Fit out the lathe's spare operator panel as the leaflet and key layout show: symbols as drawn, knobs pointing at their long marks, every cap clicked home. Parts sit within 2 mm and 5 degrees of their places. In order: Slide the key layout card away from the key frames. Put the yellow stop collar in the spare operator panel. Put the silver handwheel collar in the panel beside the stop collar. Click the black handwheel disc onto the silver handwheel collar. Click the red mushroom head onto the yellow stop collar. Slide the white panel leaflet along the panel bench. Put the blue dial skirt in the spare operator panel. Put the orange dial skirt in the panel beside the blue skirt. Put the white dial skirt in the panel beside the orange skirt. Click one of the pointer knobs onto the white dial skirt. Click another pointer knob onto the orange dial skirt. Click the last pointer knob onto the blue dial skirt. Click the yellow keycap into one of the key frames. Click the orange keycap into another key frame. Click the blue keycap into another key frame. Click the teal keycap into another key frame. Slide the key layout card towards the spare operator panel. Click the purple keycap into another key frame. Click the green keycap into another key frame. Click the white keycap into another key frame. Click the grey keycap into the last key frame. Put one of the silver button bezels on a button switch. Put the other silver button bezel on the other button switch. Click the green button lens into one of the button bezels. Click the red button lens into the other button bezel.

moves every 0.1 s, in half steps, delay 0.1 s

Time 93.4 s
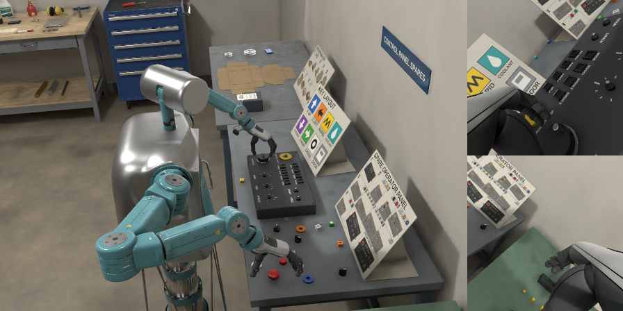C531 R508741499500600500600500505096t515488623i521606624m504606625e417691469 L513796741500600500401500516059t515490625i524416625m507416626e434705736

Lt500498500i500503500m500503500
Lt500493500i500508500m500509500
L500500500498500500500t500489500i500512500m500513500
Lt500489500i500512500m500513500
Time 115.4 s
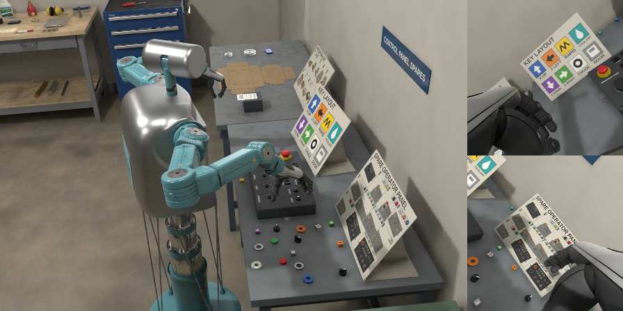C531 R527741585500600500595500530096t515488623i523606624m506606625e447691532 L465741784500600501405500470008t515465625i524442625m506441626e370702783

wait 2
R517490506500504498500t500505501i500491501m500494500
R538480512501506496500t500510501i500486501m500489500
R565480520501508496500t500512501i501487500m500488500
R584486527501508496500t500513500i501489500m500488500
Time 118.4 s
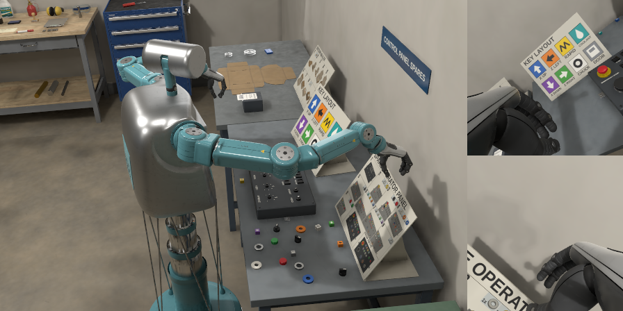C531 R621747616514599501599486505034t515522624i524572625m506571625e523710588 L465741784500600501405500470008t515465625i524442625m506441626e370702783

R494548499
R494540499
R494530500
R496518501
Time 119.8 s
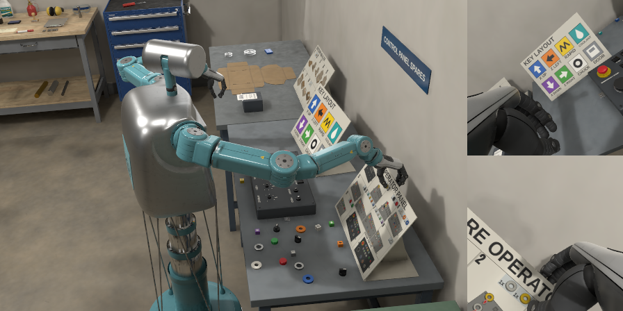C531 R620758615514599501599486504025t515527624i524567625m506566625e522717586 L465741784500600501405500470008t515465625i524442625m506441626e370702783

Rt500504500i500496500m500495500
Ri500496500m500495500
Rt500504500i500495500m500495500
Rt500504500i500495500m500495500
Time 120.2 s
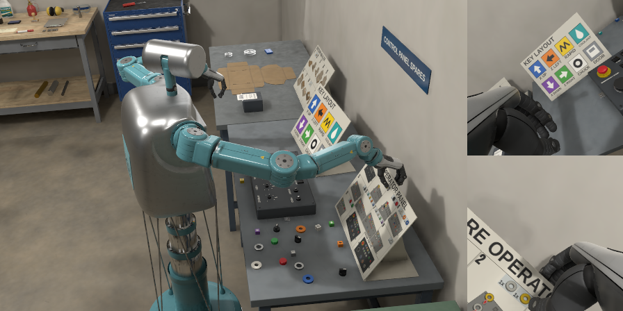C531 R620758615514599501599486504015t516531624i524562625m506560625e522717586 L465741784500600501405500470008t515465625i524442625m506441626e370702783

Rt500504500i500495500m500495500
Rt500504500i500499500m500495500
Rt499504500i500501500m500495500
Rt500506498i499496498m500498498
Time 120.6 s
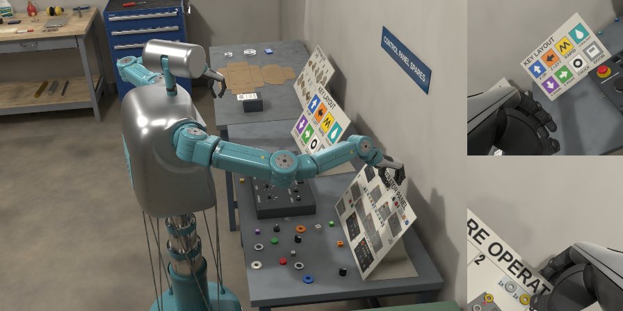C531 R620758615514599501599486504006t516535624i524557626m506554626e522717586 L465741784500600501405500470008t515465625i524442625m506441626e370702783

Rt502518493i498489496m499492495
Rt504529486i497483493m499487491
Rt504531485m499485491
Ri496485494m498485491
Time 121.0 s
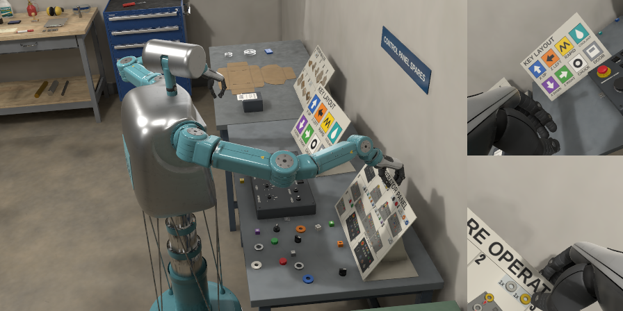C531 R620758615514599501599486504001t516538623i524555624m507553625e522717586 L465741784500600501405500470008t515465625i524442625m506441626e370702783

R500502492498498500500i496485494
R502504474499496498500
R502506457500494498500e494494474
R501506453500494498500e492496473
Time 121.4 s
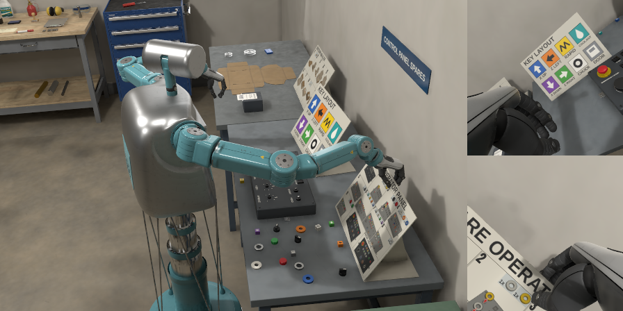C531 R620758614513599500599487505000t516539623i524555625m507552625e522716585 L465741784500600501405500470008t515465625i524442625m506441626e370702783

R503504464499494498500
R502504482
hold
hold
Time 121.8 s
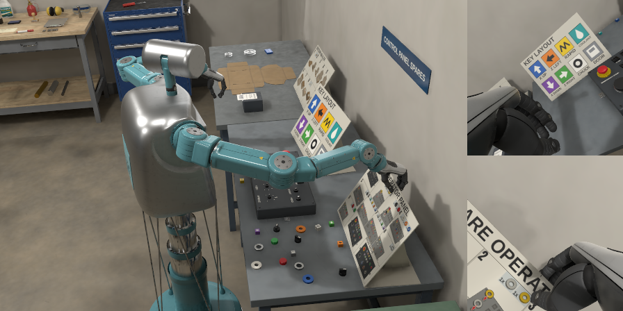C531 R620758607513599501599487509000t517538623i524555625m507552624e521715582 L465741784500600501405500470008t515465625i524442625m506441626e370702783

hold
R500502498t501523490i497488496m498489494
R500500498t500508497i499496499m499496498
Rt500499500i500500499m500501500
R500500498t500499500i500500499
Rt500499500i500501500m500502500
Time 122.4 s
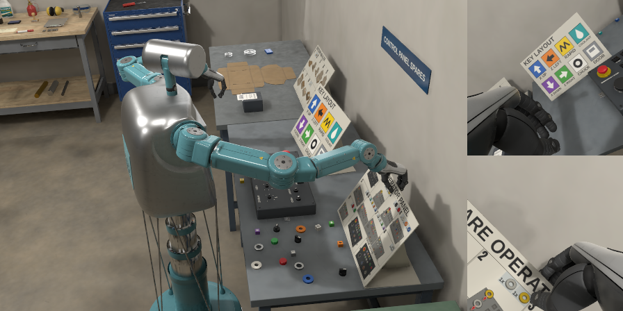C531 R620758607513599501599487509003t517537624i525556625m507553625e521715582 L465741784500600501405500470008t515465625i524442625m506441626e370702783

Rt500498500i500502500m500502499
Rt499495500i500505500m500507499
Rt498487500i500512500m500514500
Rt498483500i499515500m500517501
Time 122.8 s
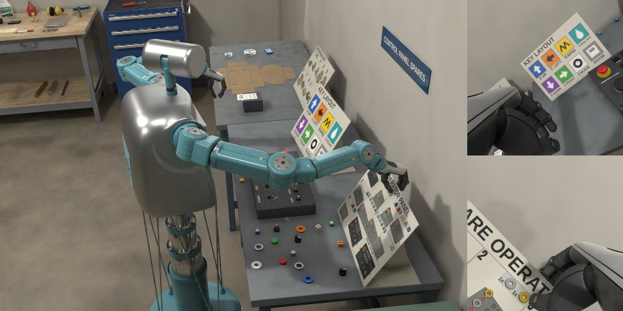C531 R620758606514599501599486509009t517534624i525559625m507557624e520716581 L465741784500600501405500470008t515465625i524442625m506441626e370702783

Rt498489500i499510500m499512501
Rt499496500
hold
R500486500
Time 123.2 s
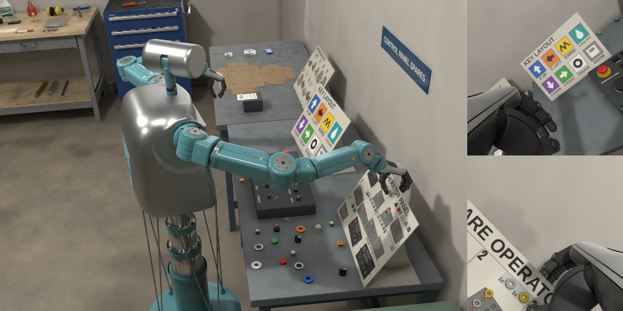C531 R620758606514599501599486509038t515520624i524573625m507573625e520716581 L465741784500600501405500470008t515465625i524442625m506441626e370702783

R500470500502500500500
R500454500
R500448500
R500450500
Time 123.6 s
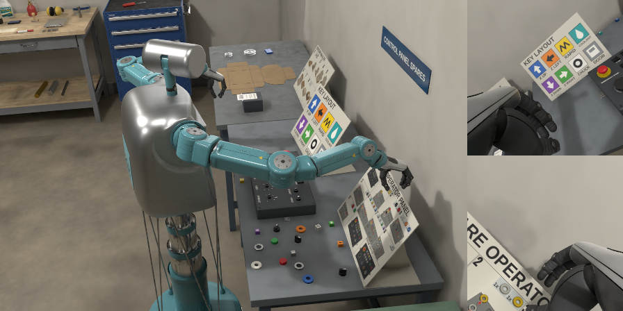C531 R620753606514599502599486509038t515520624i524573625m507573625e521713581 L465741784500600501405500470008t515465625i524442625m506441626e370702783

R500458500
R500472500
hold
hold
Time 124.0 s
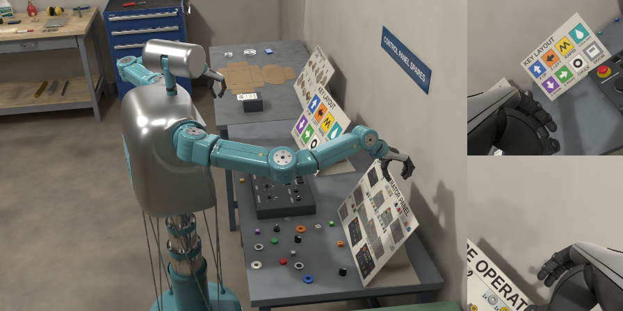C531 R620744606514599502599486509038t515520624i524573625m507573625e521710581 L465741784500600501405500470008t515465625i524442625m506441626e370702783

hold
Ri500501501
Rt500495502i499507502m499494497
Rt500485502i496518502m498482484
Rt500476501i495525500m499472466
Rt501474498i495524497m501478460
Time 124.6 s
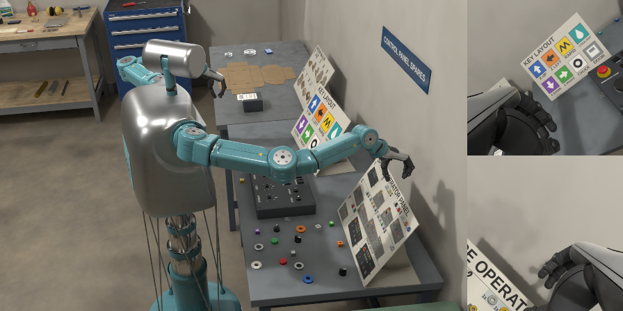C531 R620744607514599502599486509044t515514626i523582627m505565620e521710581 L465741784500600501405500470008t515465625i524442625m506441626e370702783

Rt500482497i494514496m501490468
Ri496506498m501498486
Rm500499494
Rm500500497
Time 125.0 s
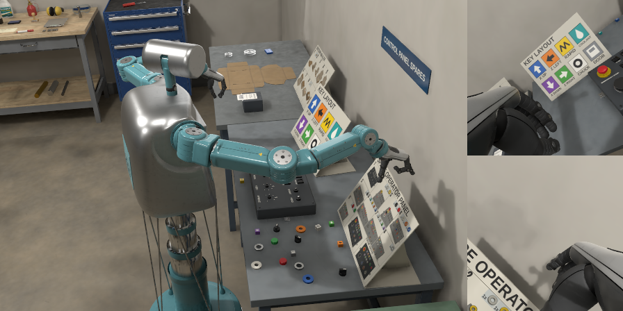C531 R620744607514599502599486509070t515489623i516604624m506543577e521710581 L465741784500600501405500470008t515465625i524442625m506441626e370702783

R497498497500496500500t500504501i500496501
R483490492500482502500t500510501i500490501
R466488481499470504500t500512501i500486501
R447498472499464504500t500511499i500487495
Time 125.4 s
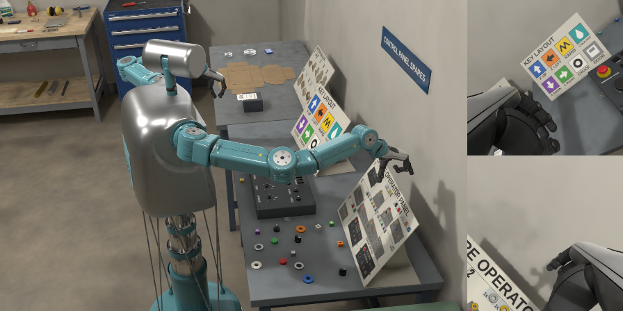C531 R619743606513599502598487514064t515493624i515600625m506543575e520710579 L465741784500600501405500470008t515465625i524442625m506441626e370702783

R433516465499462504500t500510494i500487487
R423532460499462504500t500511487i501488483
R417542459499462506500t501511484i500497492e443512422
R416554458499464506500t500505491i500498495
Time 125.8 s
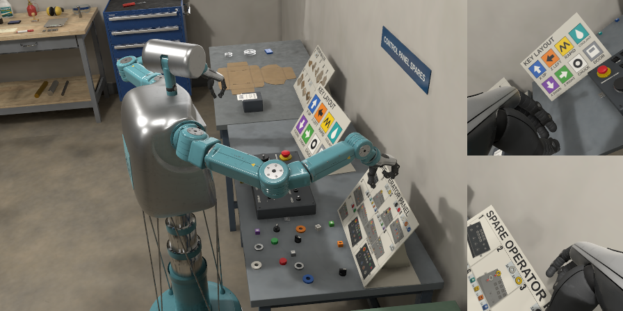C531 R606745599511599504591489539038t515509619i516580613m506543575e512713565 L465741784500600501405500470008t515465625i524442625m506441626e370702783

R417560459499466506500t499501497i499500499
R419566461499468504500t499503500i500496498m500500499
R423568462499470504500t500502498i500499499m500501500
R425572463499472504500t500503500i500497499m500500499
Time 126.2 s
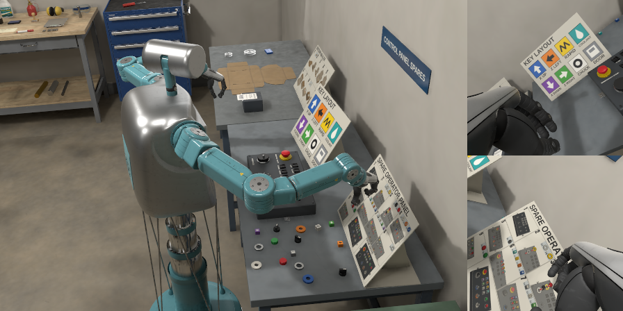C531 R589757591507600504579492560032t515514610i516578609m506543574e500715551 L465741784500600501405500470008t515465625i524442625m506441626e370702783

R427574463499472504500t500500498i500501499
R427576463499472504500m500500501
R428578466499474504500m500500501
R432578467497474503500
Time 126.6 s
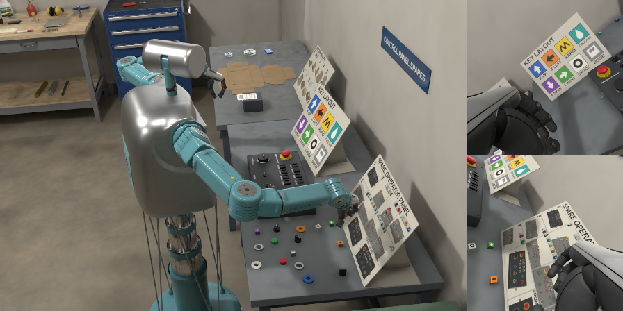C531 R573772583504600504566494575029t515516608i516577607m506543574e489714543 L465741784500600501405500470008t515465625i524442625m506441626e370702783

R434580467497474503500
R434580465498474501500
R436582468498474501500
R437582470498474501500
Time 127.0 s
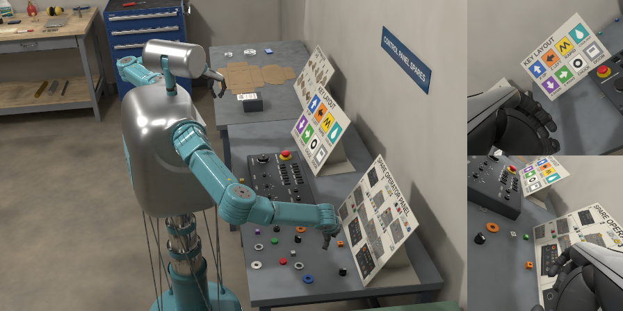C531 R559789576502600503551496586030t515516607i516578607m506544575e484714540 L465741784500600501405500470008t515465625i524442625m506441626e370702783

R441580471497474503500
R449572475498474501500
R457562481498474501500e502524509
R467552486496476501500e508522510
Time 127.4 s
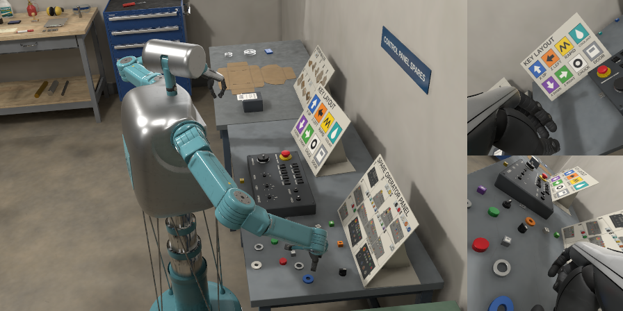C531 R547805570501600502534498594030t515516607i516578607m506544575e483719540 L465741784500600501405500470008t515465625i524442625m506441626e370702783

R478538490496480501500
R489522495
R497506497500496500500
hold
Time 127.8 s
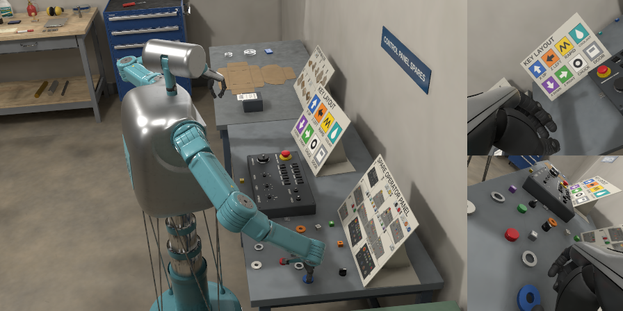C531 R542813568500600500521500598030t515516607i516578607m506544575e484723542 L465741784500600501405500470008t515465625i524442625m506441626e370702783

R500500500
hold
R498508500
R497520497500500502500
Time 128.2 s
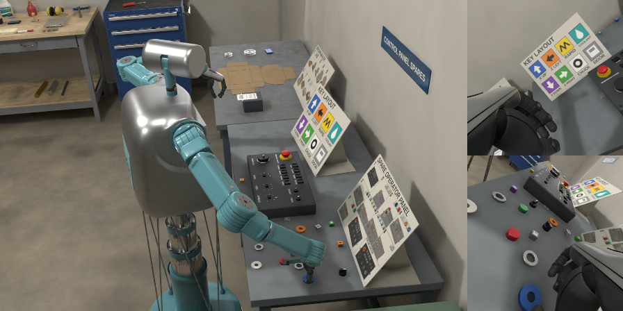C531 R542814568500600500520500598030t515516607i516578607m506544575e484723542 L465741784500600501405500470008t515465625i524442625m506441626e370702783

R497530497
R498534500
R500530500
R500524500
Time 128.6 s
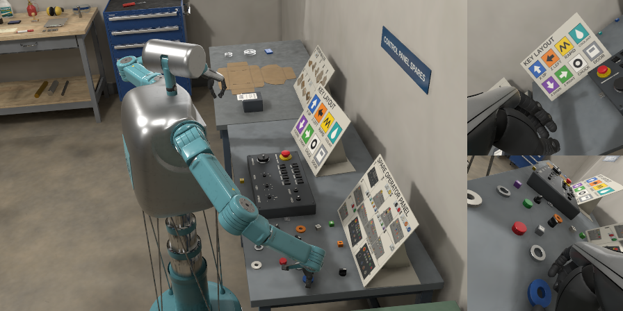C531 R541820567499600500520500598030t515516607i516578607m506544575e485727544 L465741784500600501405500470008t515465625i524442625m506441626e370702783

R500516500
Rt501500500
hold
hold
R500506502500500500500t501504500i501496501
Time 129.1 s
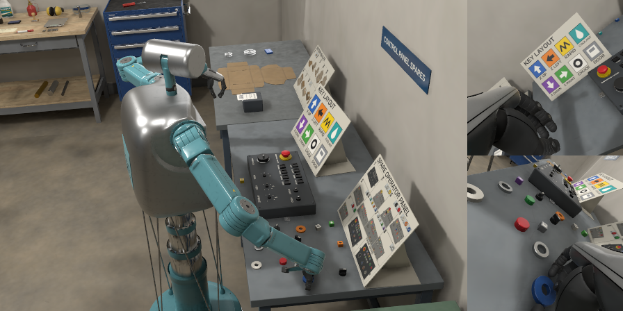C531 R541822567500600500521500598029t516516607i516578607m506544575e485729545 L465741784500600501405500470008t515465625i524442625m506441626e370702783

Rt501505500
Ri500495501
Rt500504500i500495501
R497504497
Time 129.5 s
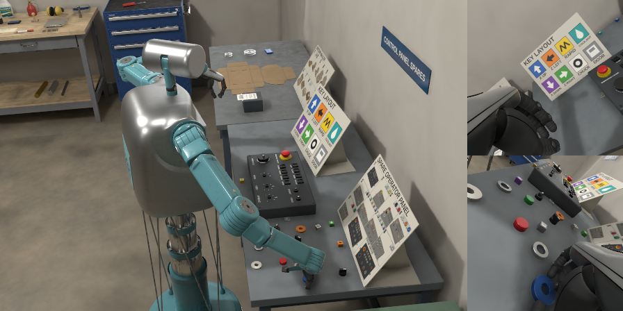C531 R541822568500600500521500598023t517521607i516574607m506544575e485729545 L465741784500600501405500470008t515465625i524442625m506441626e370702783

Ri500495501
R499504498t500497500i500499500
Rt500499499i500498499m500500499
R500500500t500503499i500497499m500500497
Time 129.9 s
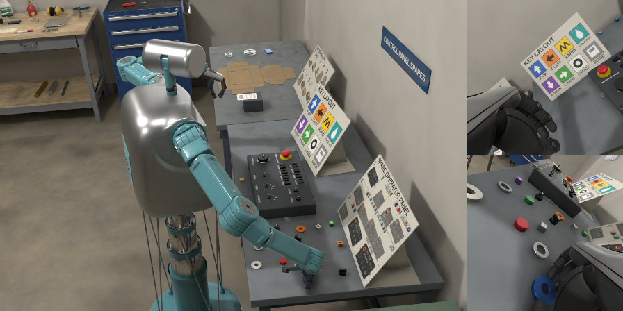C531 R541822567500600500521500598022t516521607i517571607m506544575e485729545 L465741784500600501405500470008t515465625i524442625m506441626e370702783

R501488502i501495499
R507476512500504500500m500500497
R520476534500506500500t501505499i501494499m500500497
R531482557500506500500t501506499m500500497
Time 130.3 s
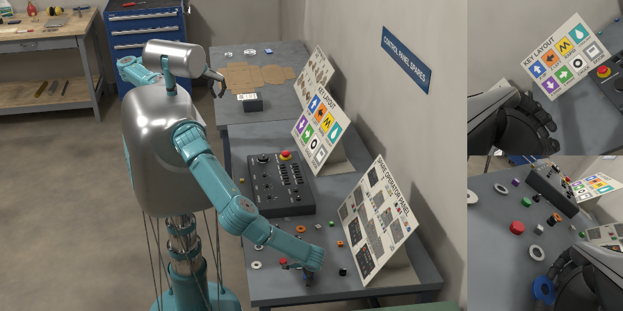C531 R542819569500600500522501597020t516522607i517569607m506544571e485727544 L465741784500600501405500470008t515465625i524442625m506441626e370702783

R536486571500506500500m500500497
R536486573t500506498i501494498m500500497
R535484577500504500500m500500497
R532482580500504500500
